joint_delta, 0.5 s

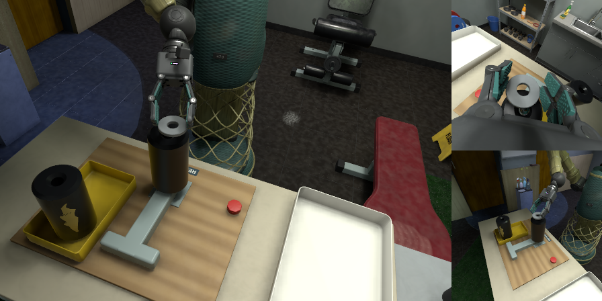R joints 146 23 40 106 72 37 87, 875 -72 322, 83 8 -56, 10 -100 -1, 65. Torso joints 538. Camera 1414 43 778, -71 2 -71, -7 99 9

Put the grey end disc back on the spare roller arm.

R501546492557436481516491
